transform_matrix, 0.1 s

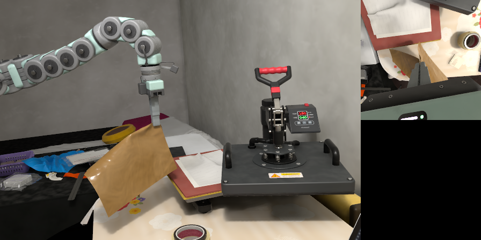R 735 -124 1085, 0 0 -100, 14 -99 0, 2. Base. Camera 593 -1335 1382, 18 95 -24, 98 -20 -8
matrix: 0.990 0.144 -0.002 0.735 0.144 -0.990 0.004 -0.124 -0.001 -0.004 -1.000 1.085; gripper: 0.002
base: 0.000 0.000 0.000

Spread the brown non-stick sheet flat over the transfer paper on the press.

matrix: 0.990 0.143 -0.002 0.735 0.143 -0.990 0.004 -0.124 -0.002 -0.004 -1.000 1.085; gripper: 0.000
